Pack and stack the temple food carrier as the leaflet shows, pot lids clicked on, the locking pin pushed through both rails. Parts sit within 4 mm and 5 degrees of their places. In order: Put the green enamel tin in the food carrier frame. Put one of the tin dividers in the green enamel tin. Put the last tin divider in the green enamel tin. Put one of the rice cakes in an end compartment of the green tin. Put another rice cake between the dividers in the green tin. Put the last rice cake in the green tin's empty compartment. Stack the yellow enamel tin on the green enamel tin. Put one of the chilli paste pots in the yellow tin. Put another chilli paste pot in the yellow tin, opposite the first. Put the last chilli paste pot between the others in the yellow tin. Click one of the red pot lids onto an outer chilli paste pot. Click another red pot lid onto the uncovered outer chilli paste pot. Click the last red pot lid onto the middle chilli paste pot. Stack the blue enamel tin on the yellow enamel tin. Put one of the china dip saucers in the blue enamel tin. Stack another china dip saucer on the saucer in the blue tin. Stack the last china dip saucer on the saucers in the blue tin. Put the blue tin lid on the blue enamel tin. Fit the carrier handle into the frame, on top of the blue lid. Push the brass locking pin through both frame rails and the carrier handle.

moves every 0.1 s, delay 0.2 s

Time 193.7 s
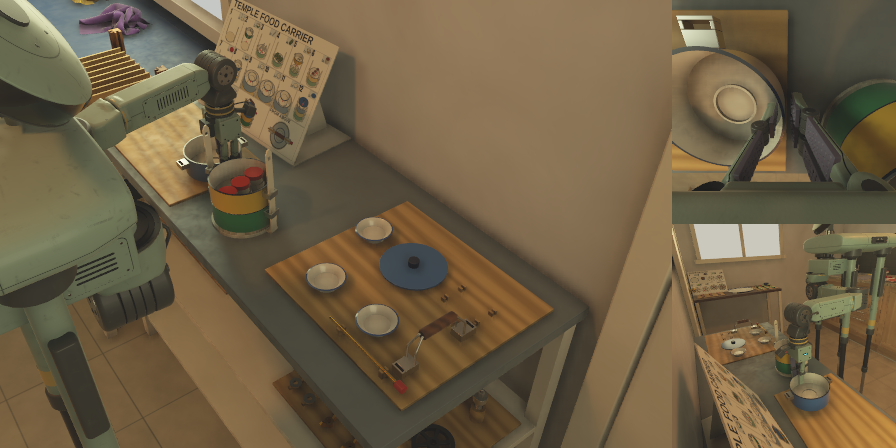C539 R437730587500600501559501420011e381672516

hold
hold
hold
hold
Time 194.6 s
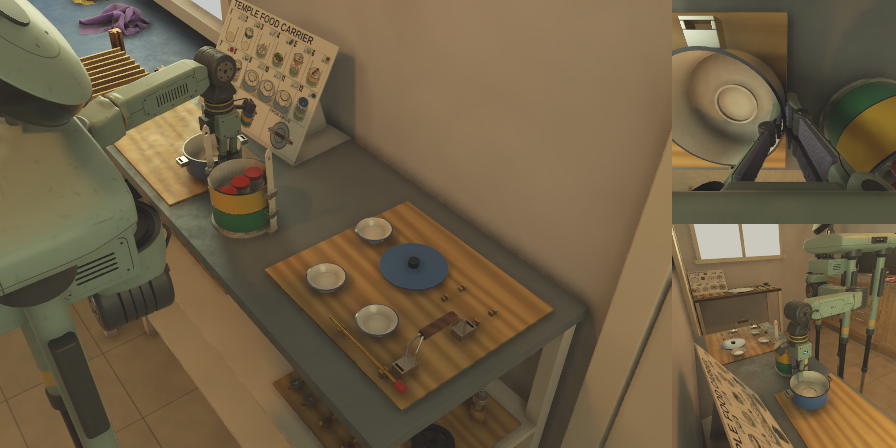C539 R437725587500600500560500420003e381669516

R500456500
R500448499500501500500
R500445496500503500500
R500448490500507500500
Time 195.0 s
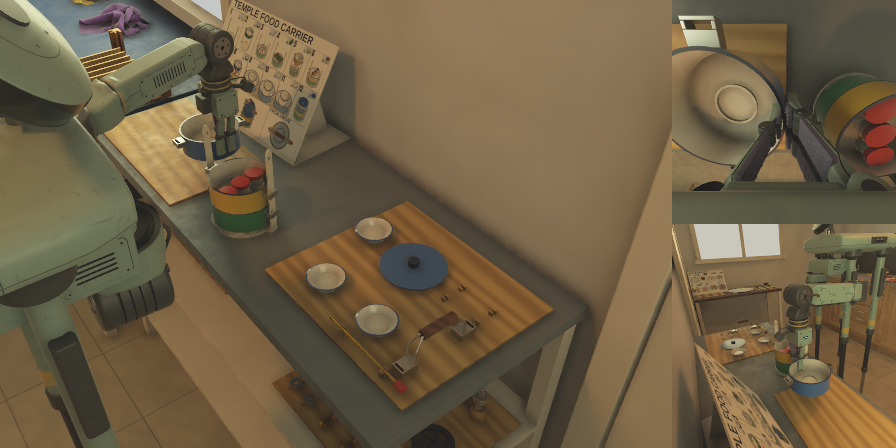C539 R437709587500600500559500420003e383660515

R501449484500512501500
R501454475500520501500e495482491
R502460467500526500500e489485488
R502468458500532500500e481481481
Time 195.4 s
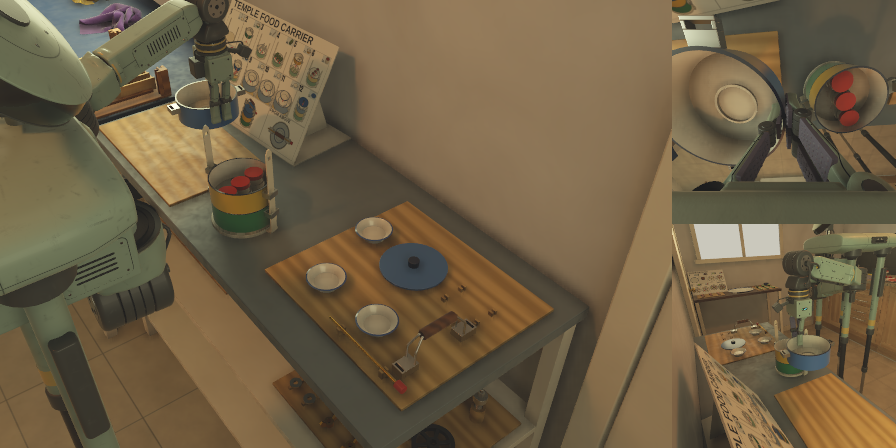C539 R438687582500600500548500412003e383651512

R502476452499535500500e479481479
R503485450499538501500
R503491450499538500500
R503497451499537500500e479495482
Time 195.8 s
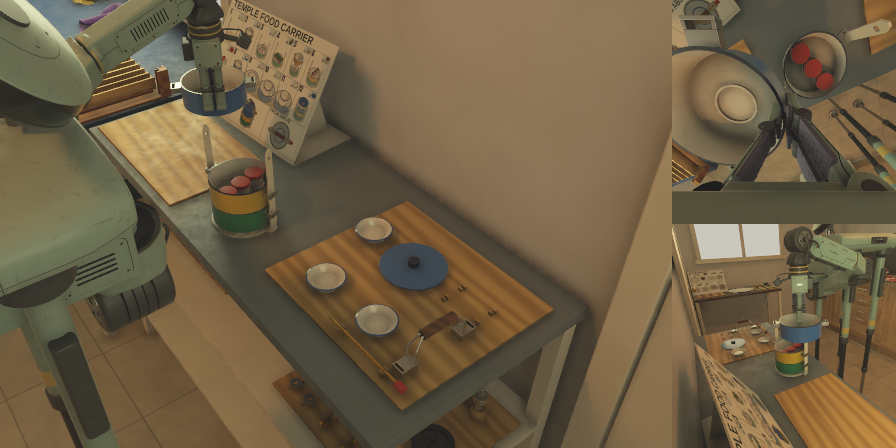C539 R439675564500600500503500400003e375644505

R503502453499535500500e480496482
R502509465499526500500e486504490
R501514480499516500500
R501511491499508500500
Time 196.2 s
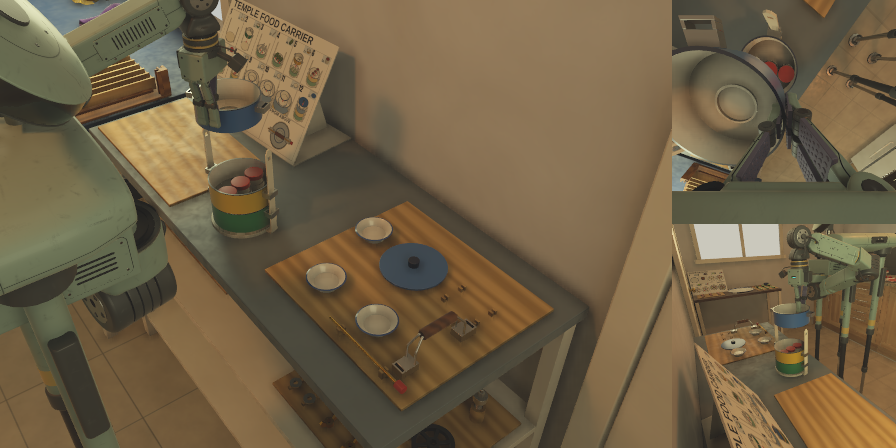C539 R440674544500600500453500412003e367644498

hold
hold
R500500500501500499500
hold
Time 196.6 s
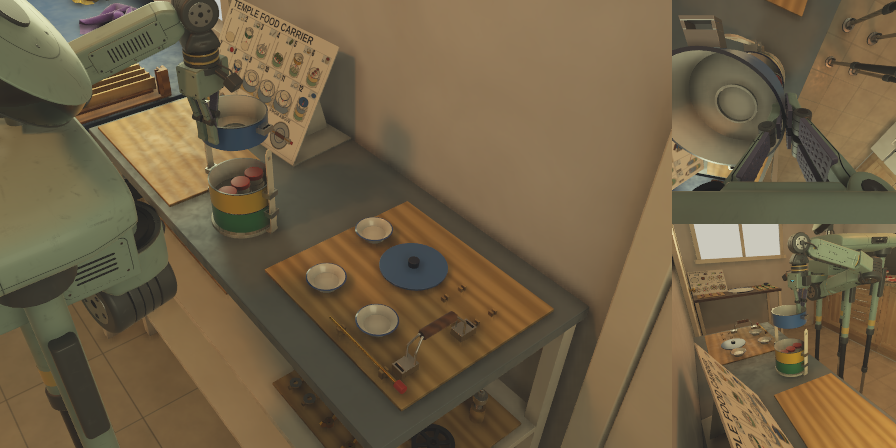C539 R440678540499600499444499417003e366646498

hold
R500509500501500499500
R500517501502500498500
R500521501
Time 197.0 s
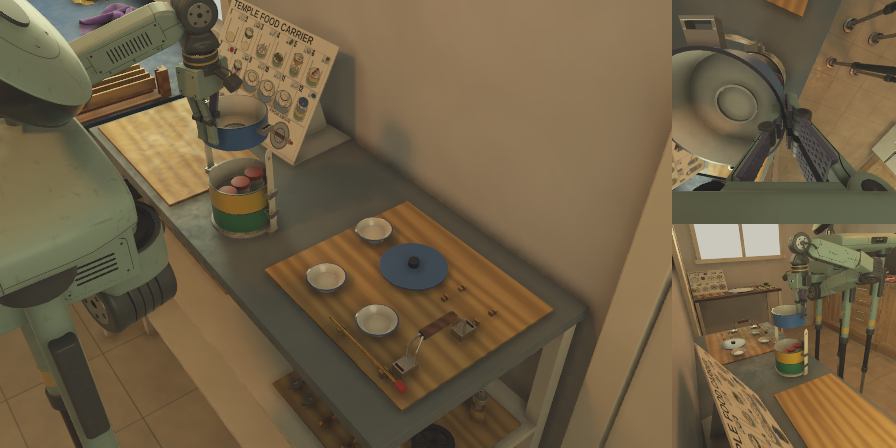C539 R440678540500600500444500417003e366647498

R500519500
R500516500e496504498
R500514500e496497495
R500512500e497493494
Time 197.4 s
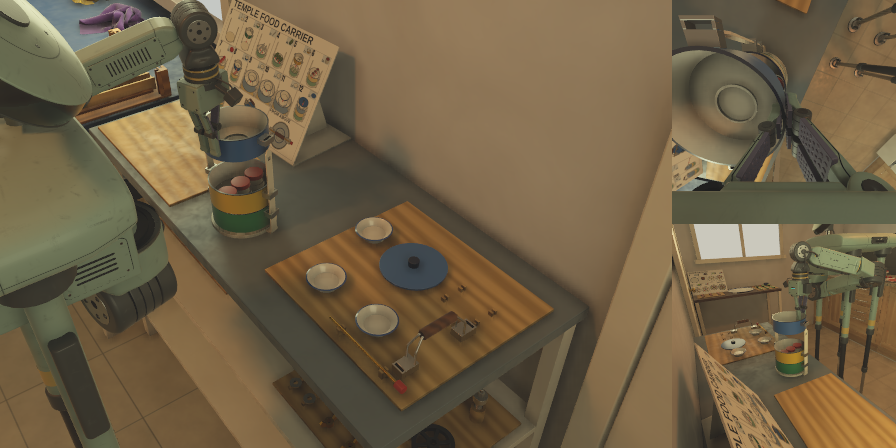C539 R440687541501600501444502417003e363651498

R500512500e497495495
R500516500e497501497
R500520500
R500523500
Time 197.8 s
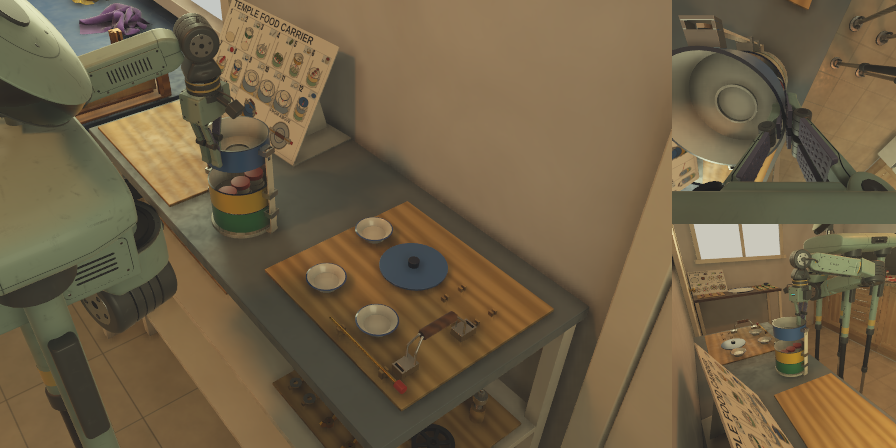C539 R440692541501600501444502417003e362650496

R500523500
R500519500
R500513500
R500507499
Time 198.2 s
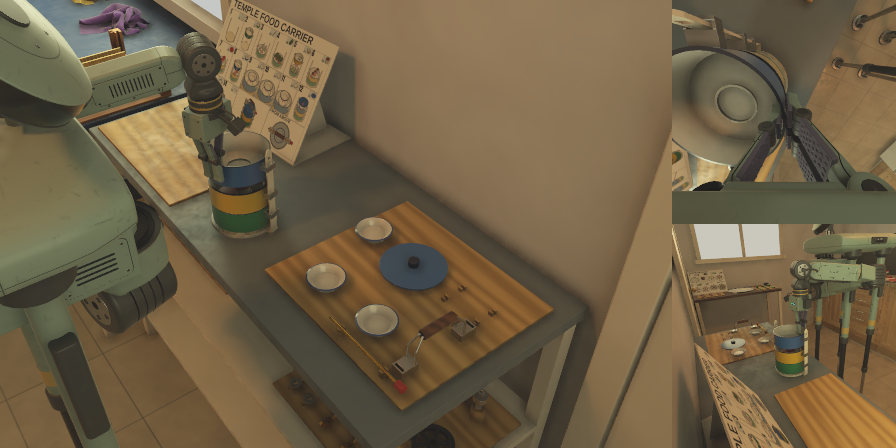C539 R440702541501600501444502417003e361654497

hold
hold
R500501500500500500511
hold
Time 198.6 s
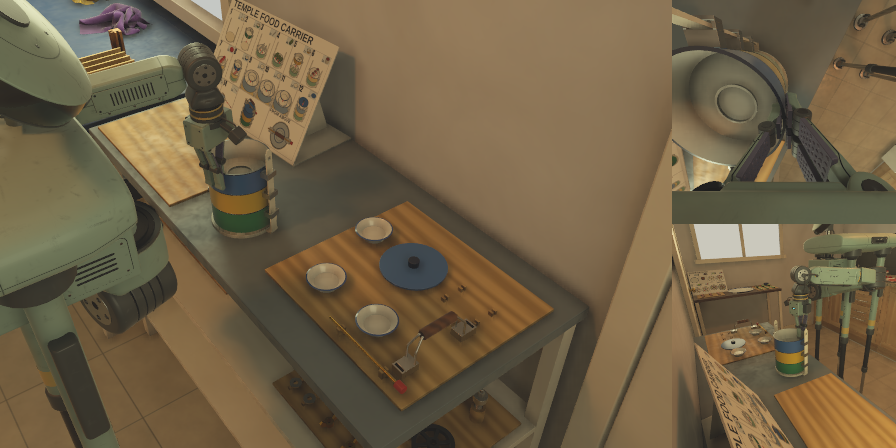C539 R440705540502600502444502417003e361655496

hold
hold
hold
hold
